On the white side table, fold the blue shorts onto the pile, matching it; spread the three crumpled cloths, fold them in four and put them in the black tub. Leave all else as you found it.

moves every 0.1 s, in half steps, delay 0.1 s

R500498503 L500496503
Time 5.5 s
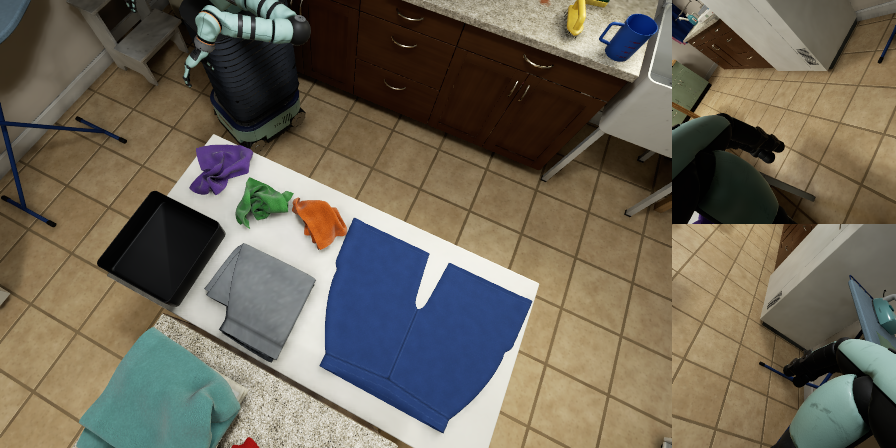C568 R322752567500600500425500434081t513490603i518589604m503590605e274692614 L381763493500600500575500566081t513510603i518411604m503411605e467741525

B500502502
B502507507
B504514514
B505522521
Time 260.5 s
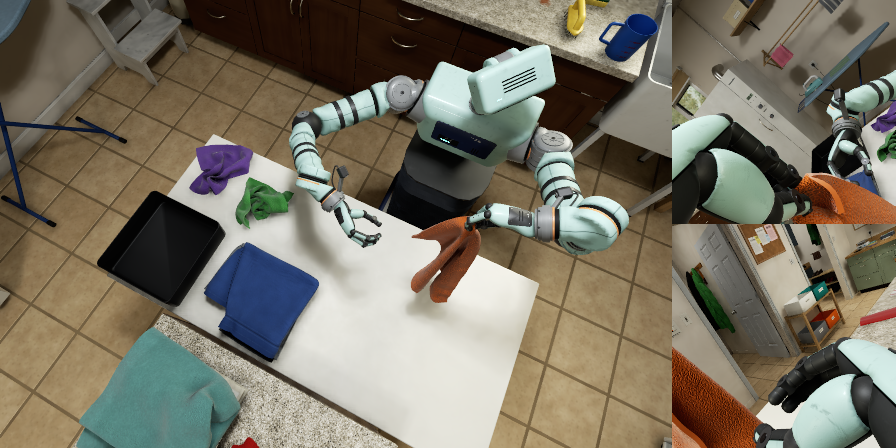C568 R532717331596527496496501400020t513524603i518555604m504559604e482741422 L571676320459591508589542483000t513470604i518458605m503457604e643706332

R556502492498484494500
R560510504498488497500 L502496503
R559512509499490498500
R554512510502490499500
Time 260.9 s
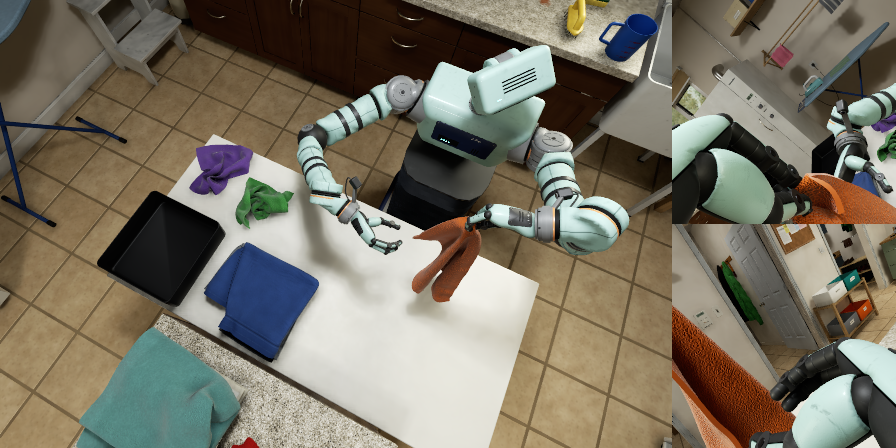C568 R543719331597525504504500400029t512518605i518560605m503561605e485744416 L571675321459591508589542483000t513470604i518458605m503457604e643706332

R550512508
R546510506
R541506505
R536504506
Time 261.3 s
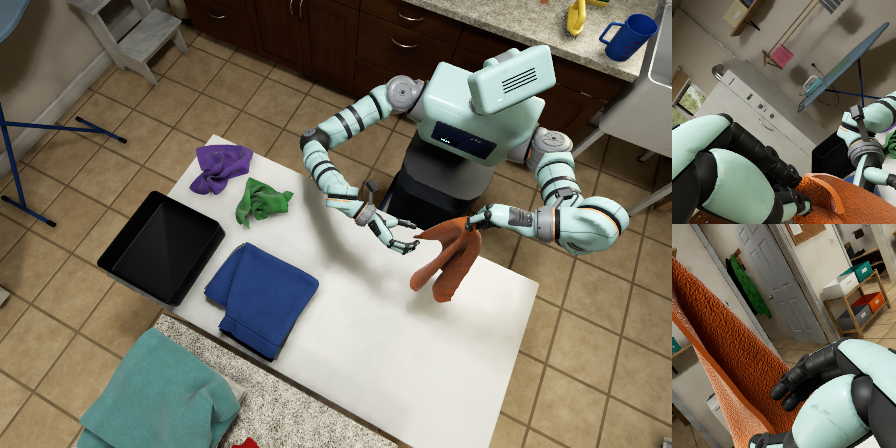C568 R553722332597524507507501400030t512518605i518560605m503561605e486745414 L571676320459591508589542483000t513470604i518458605m503457604e643706332

R531504505
R527504503
R517500503
hold
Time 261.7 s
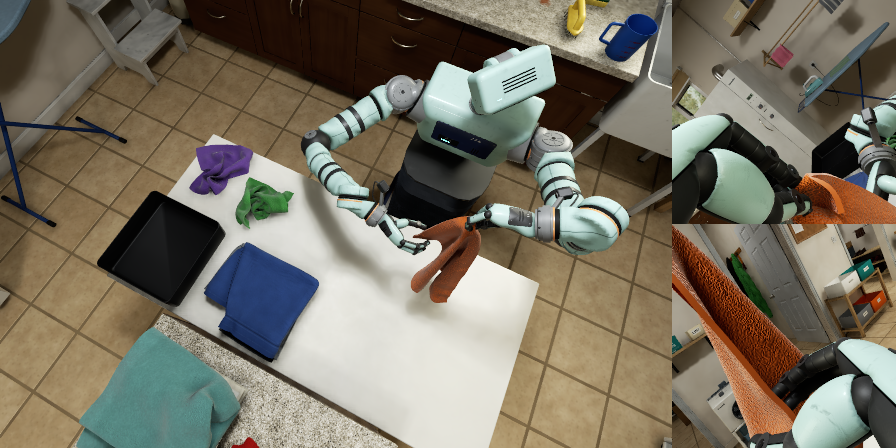C568 R559723332597524507507501400030t512518605i518560605m503561605e487746413 L571676320459591508589542483000t513470604i518458605m503457604e643706332

hold
hold
hold
hold
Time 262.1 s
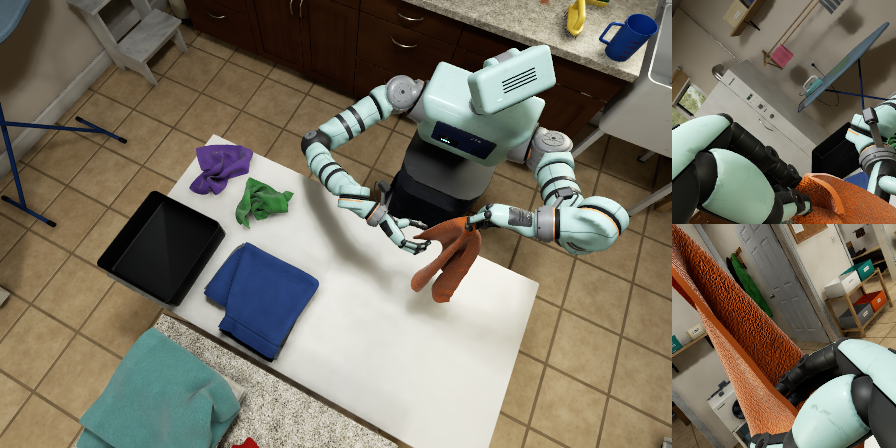C568 R559723332597524507507501400030t512518605i518560605m503561605e487746413 L571676320459591508589542483000t513470604i518458605m503457604e643706332

hold
hold
hold
hold
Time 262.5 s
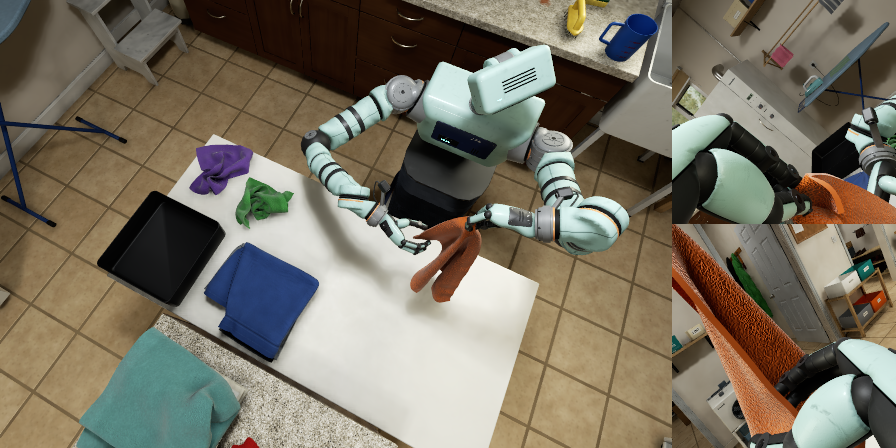C568 R559723332597524507507501400030t512518605i518560605m503561605e487746413 L571676320459591508589542483000t513470604i518458605m503457604e643706332

hold
hold
hold
hold
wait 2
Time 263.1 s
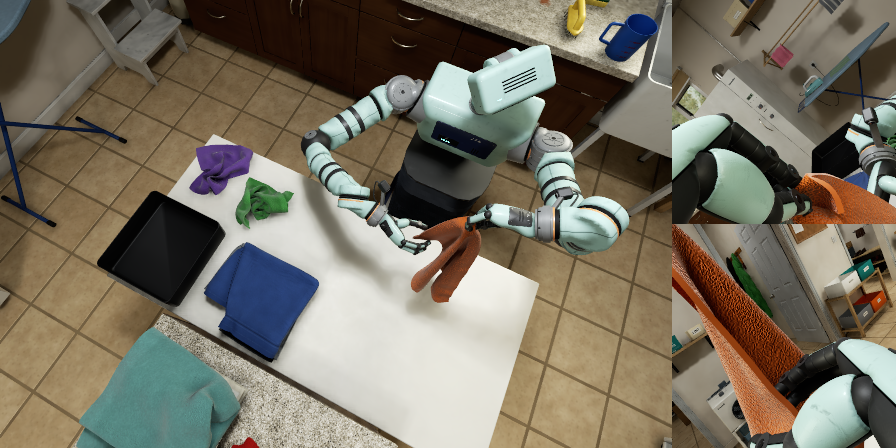C568 R559723332597524507507501400030t512518605i518560605m503561605e487746413 L571676320459591508589542483000t513470604i518458606m503457604e643706332

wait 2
Rt500506500i500496500m500495500
hold
Rt500506500i500496500m500495500
Rt500505500i500496500m500495500
Rt500505500i500496500m500495500
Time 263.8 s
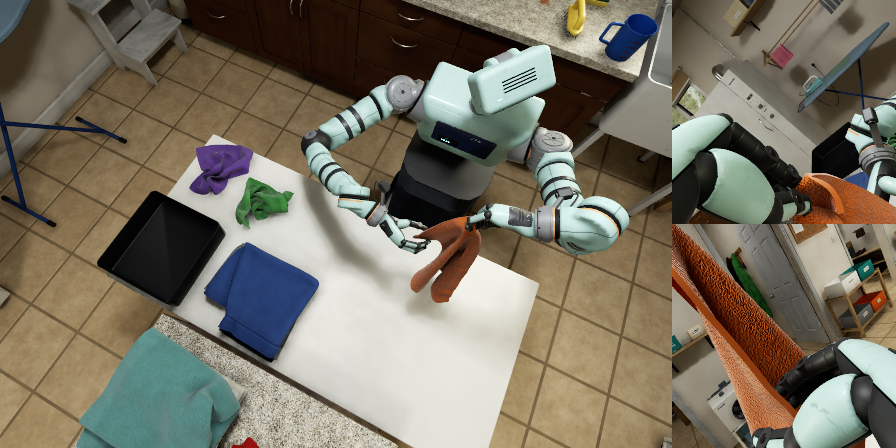C568 R559723332597524507507501400020t512524605i517556605m504556605e487746413 L571676320459591508589542483000t513470604i518458606m503457604e643706332

Rt500505500i500496500m500495500
Rt500505500i500496500m500495500
Rt500505500i500496500m500495500
Rt500505500i500496500m500495500
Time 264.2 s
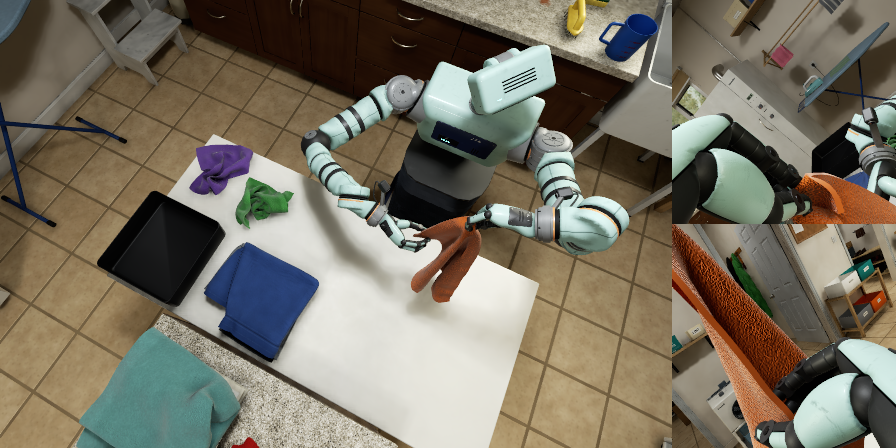C568 R559723332597524507507501400009t513529605i517552605m504550605e487746413 L571676320459591508589542483000t513470604i518458606m503457604e643706332

Rt500505500i500495500m500495500
Rt500505500i500495500m500495500
Rt500506500i500495500m500495500
Rt500507500i500495500m500494500
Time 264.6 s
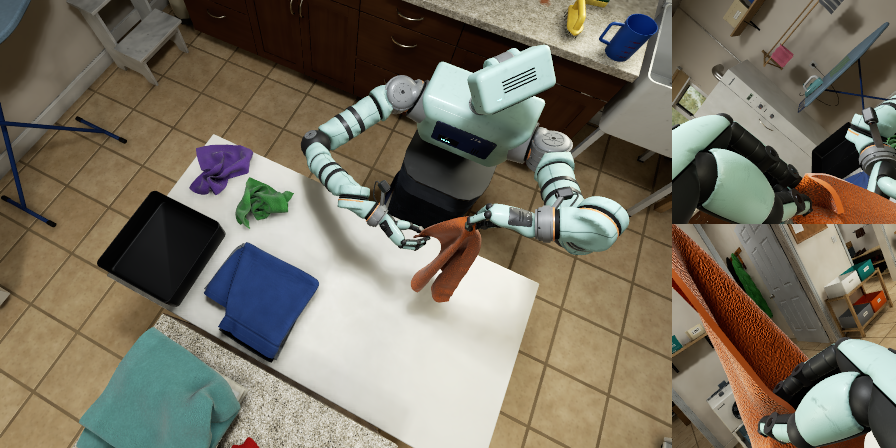C568 R559723332597524507507501400001t512533605i518547606m503545606e487746413 L571676320459591508589542483000t513470604i518458606m503457604e643706332

Rt500508499i500494499m500493499
Rt500504498i500493498
Rt501506498m500495498
Rt502523492i499489495m501492495
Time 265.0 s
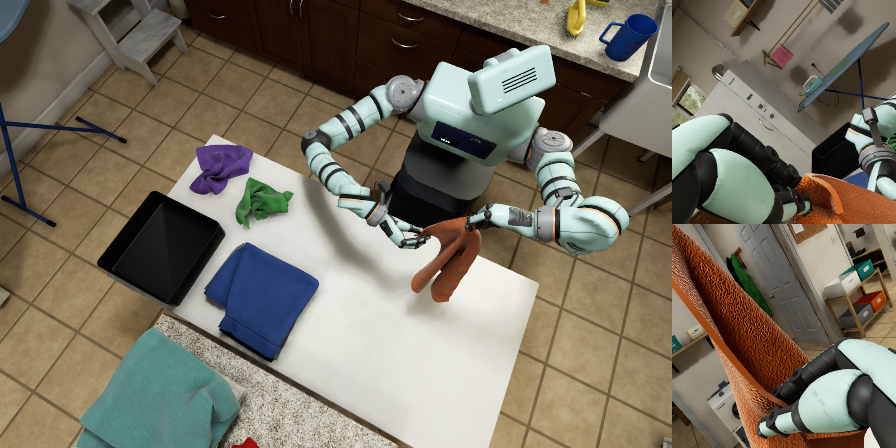C568 R559723332597524507507501400000t512531606i518544606m503543607e487746413 L571676320459591508589542483000t513470604i518458606m503457604e643706332

Rt505538483i498481490m502488492
Rt507548472i497474484m502484489
Ri497473485
Rm503484490
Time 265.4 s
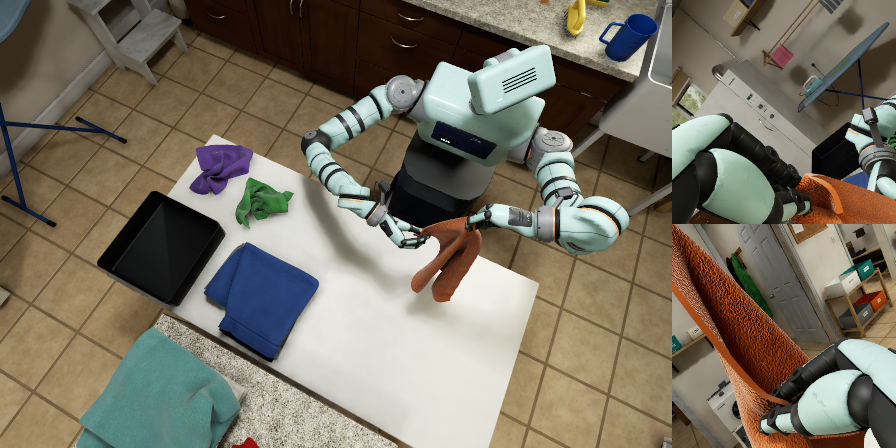C568 R559723332597524507507501400000t512536606i518544606m502542606e487746413 L571676320459591508589542483000t513470604i518458606m503457604e643706332

Ri497473484
hold
hold
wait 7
R491492504496498505500 L506498505500494500500
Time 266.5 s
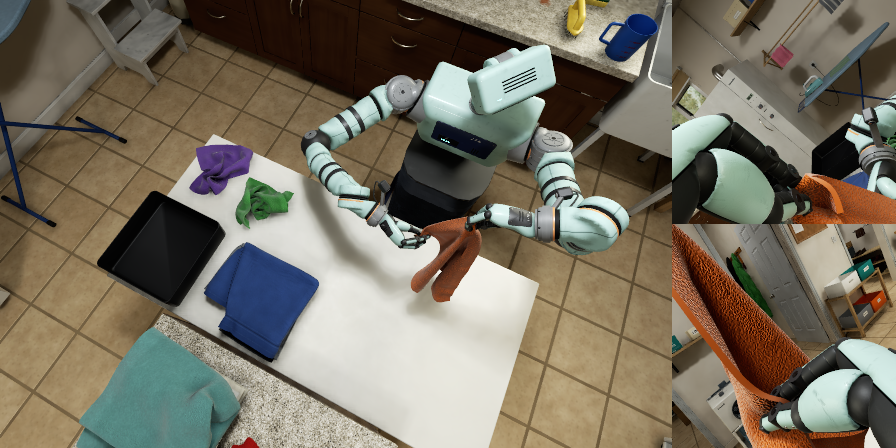C568 R558723332597525507507500400000t513536606i518544606m503543606e487746413 L571676321459591508589542483000t513470604i518458606m503457604e643706332

R481488504491496511500 L509502506500490497500
R478484504491494514500 L512504506499488496500
R477482502492494516500 L515504507499486496500
R476480500491494519500 L515504507499484496500
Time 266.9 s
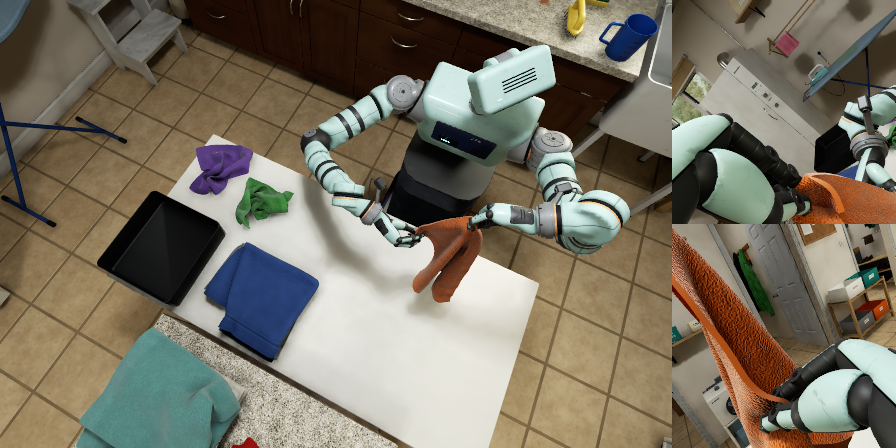C568 R554721332594534509511495401000t513536605i518544606m503543606e487743413 L573677321460592504591540491000t513470604i518458606m503457605e647707331

R477480499490492520500 L515504507501482494500
R478478496488492521500 L516504508501482494500
R479476495486492522500 L517506510501482494500
R483476493486492522500 L517508510501480494500
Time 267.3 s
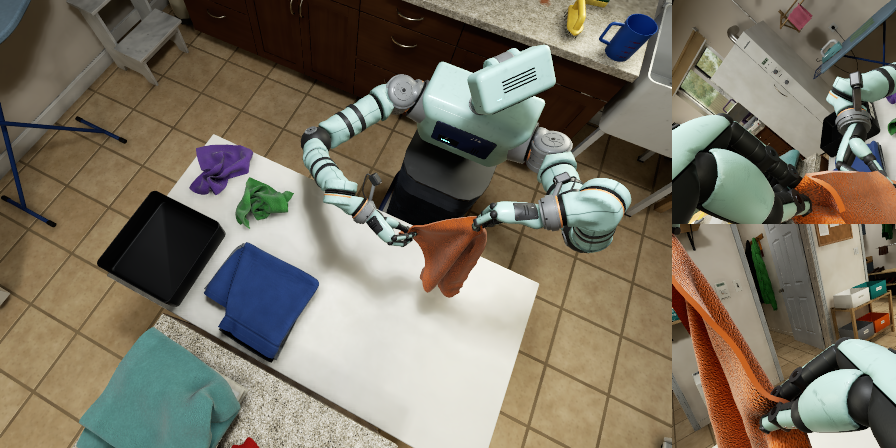C568 R548717331586549510518489402000t513536605i518544606m503542606e488737410 L577679322464593499593536504000t513470604i518458605m503457605e652707330

R486476491486492522500 L517506510499480496500
R486474488488492524500 L517506510499480496500
R488474484486492525500 L517506510501478494500
R495474479481492521500 L520508510501478492500
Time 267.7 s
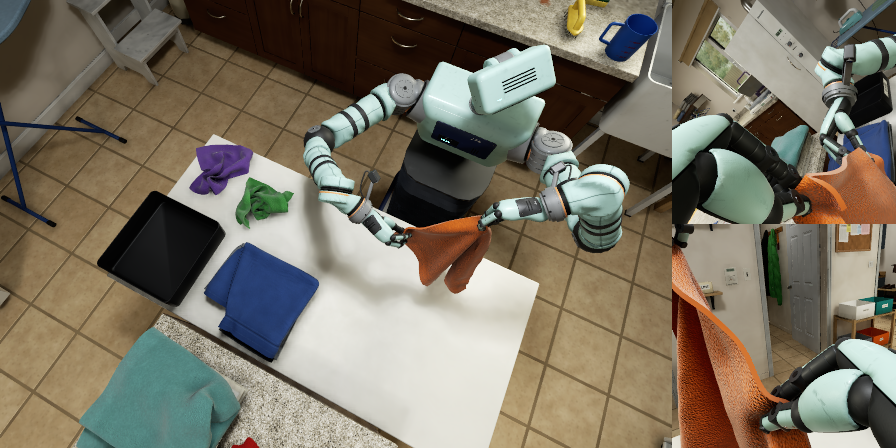C568 R544713328576565510527483405000t513536605i518544606m503542606e492730405 L580681324468595494593533519000t513470604i518458605m503457605e658707331

R498474477476492518500t507543473 L520506510501478492500
R503472470473490514500 L518506512503478493500
R506472464473490514500 L518508512503478493500
R511472460475492516500 L518508512503478493500
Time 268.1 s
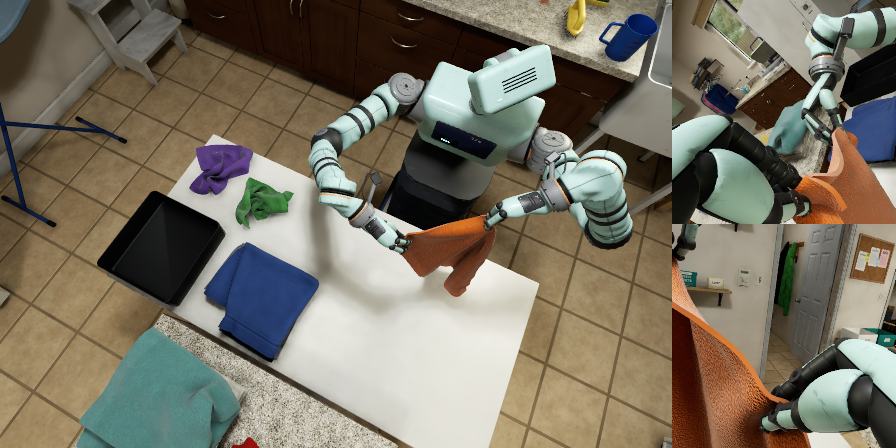C568 R544707319566575501538468413000t513536605i518544606m503542606e498725399 L585684326476596490589526537000t512470604i518458605m503456605e663703332

R518472460475492516500 L518506512505478494500
R523472461473490514500 L518506512505476494500e512490506
R526472464473492514500 L518508512503476493500
R529474469473492514500 L518508512503478493500
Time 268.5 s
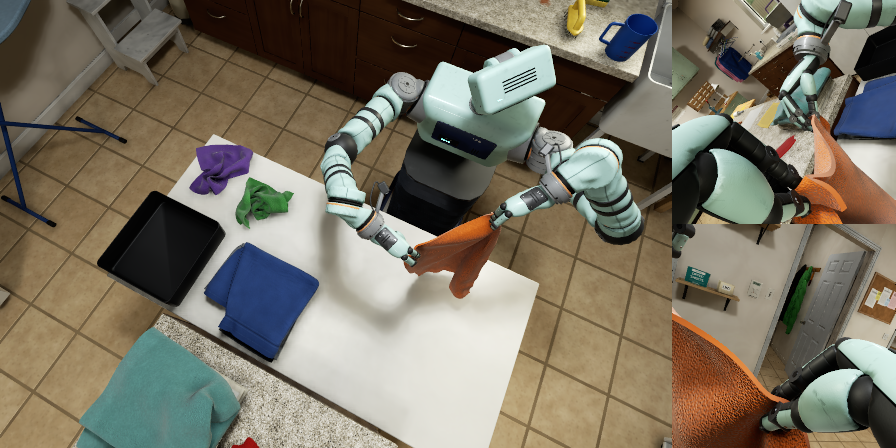C568 R548702311558581492546458422000t513536605i518544606m503542606e508719391 L588686327481598489583522552000t512470605i518459605m503456605e667700334

R532478472473492514500 L519506513503480493500
R537478473474494509500 L520506510503480493500
R543478474474496502500 L520508510501480492500
R548482475474496499500 L518508512501480492500
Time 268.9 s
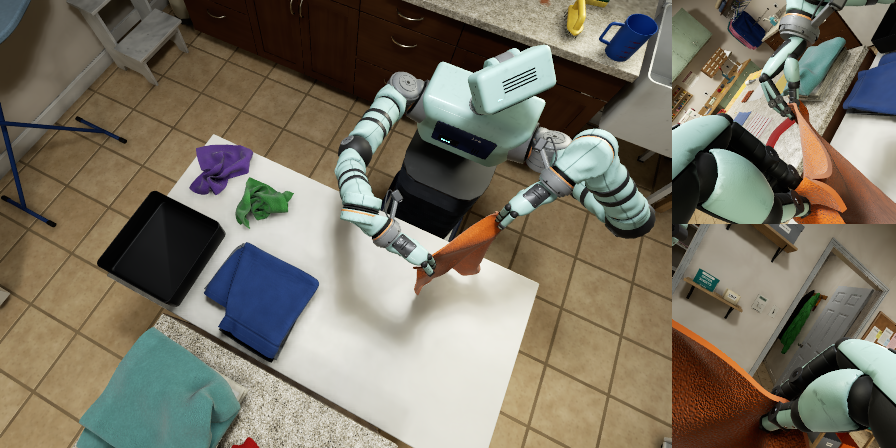C568 R557698302554581477553446435000t513536605i518544606m503542606e517716387 L594689329489599488573516566000t512470605i518459605m503456605e671696337

R553484474474496499500 L518508512500482490500
R554484473476498500500 L520506510500484490500
R557484473477498499500 L519506509500484493500
R558486475479496498500 L519506509501484494500
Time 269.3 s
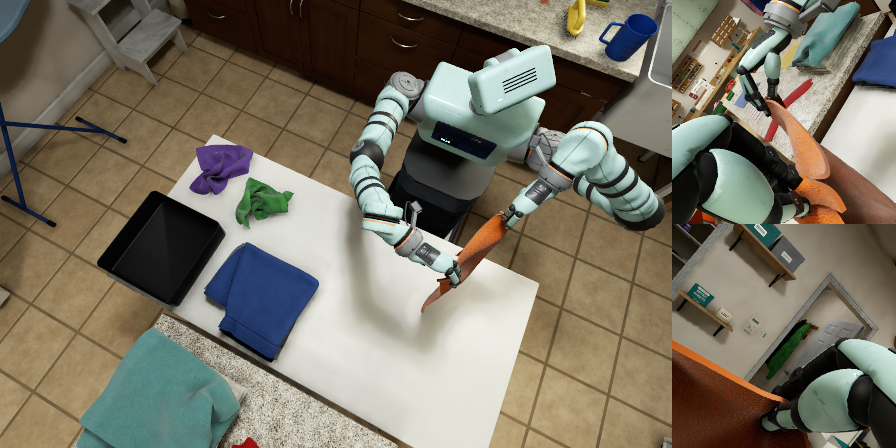C568 R568695296555577466555437445000t513536605i518544606m503542606e526715383 L597691330496599488566512574000t512471605i518459605m503456605e674692340

R557488476480496500500 L519506509500486493500
R554488479481498501500 L516504508500488493500
R544490483484500499500 L512502506501488494500
R527492493490500500500 L506500505
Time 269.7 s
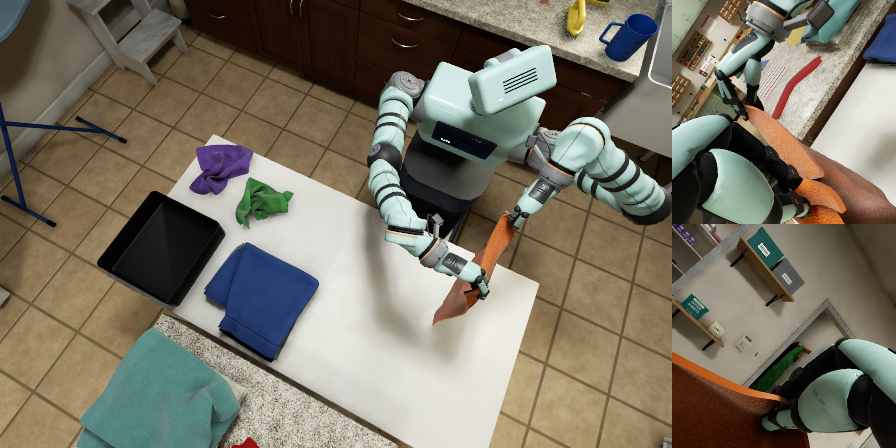C568 R580693290556571458556430455000t513536605i518544606m503542606e536713381 L601693331502599488559509580000t511471605i518459605m503456605e677690343

hold
hold
hold
hold
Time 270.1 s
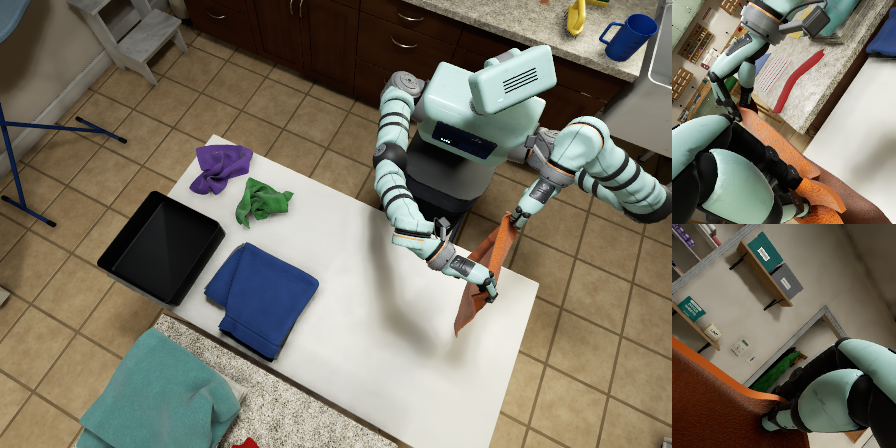C568 R581693289555571456556429456000t513536605i518544606m503542606e537712381 L602693331502599488558508581000t511471605i518459605m503456605e677690343

hold
R497498510 L497496507
L495496506
R497498510
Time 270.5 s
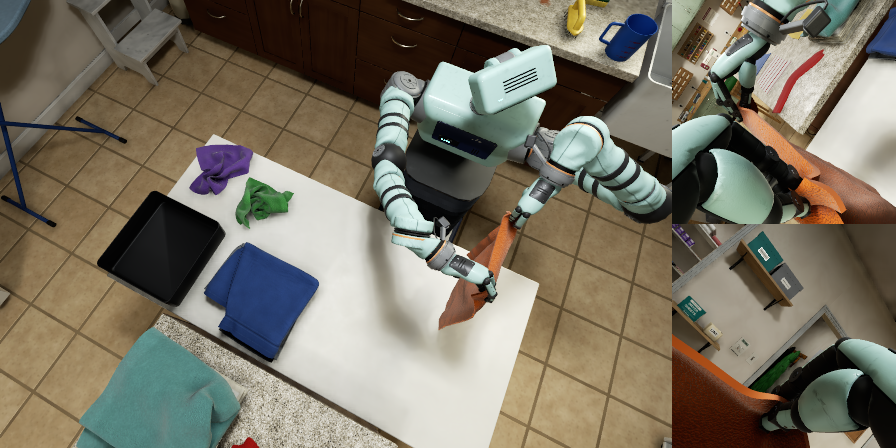C568 R581693290555571456556429456000t513536605i518544606m503542606e536713381 L601693332502599488558508581000t511471605i518459605m503456605e676689343

hold
hold
hold
hold
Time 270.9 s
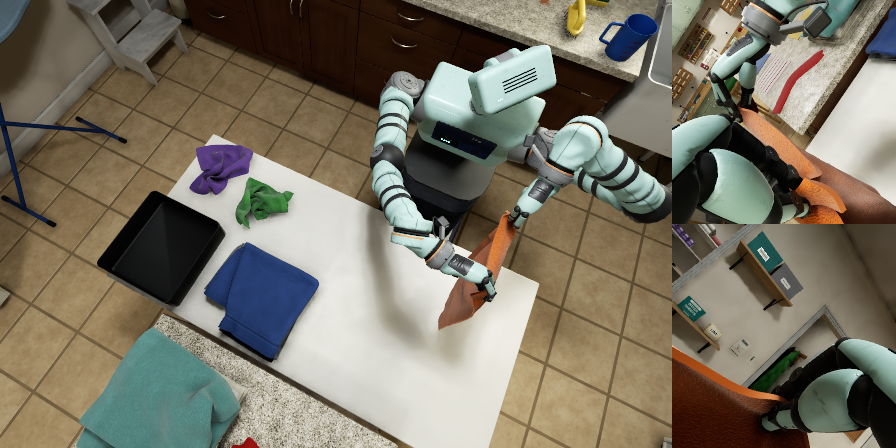C568 R581693290555571456556429456000t513536605i518544606m503542606e536714381 L601693332502599488558508581000t511471605i518459605m503456605e676689343

hold
hold
hold
hold
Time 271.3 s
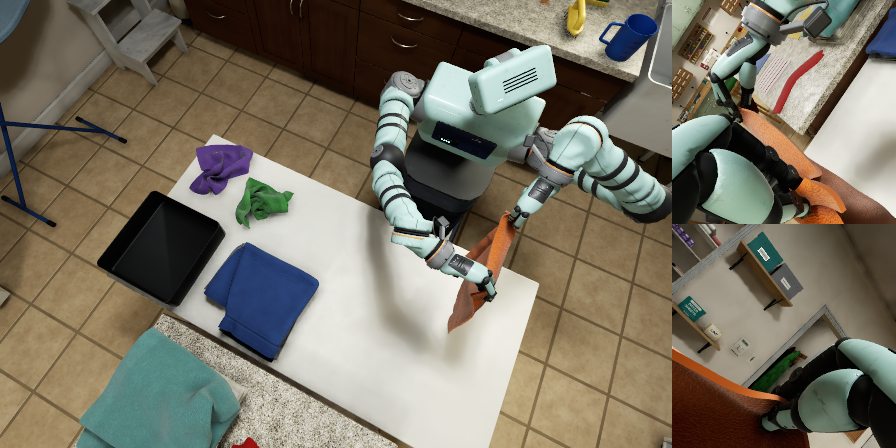C568 R581693290555571456556429456000t513536605i518544606m503542606e536714381 L601693332502599488558508581000t511471605i518459605m503456605e676689343

hold
hold
hold
hold
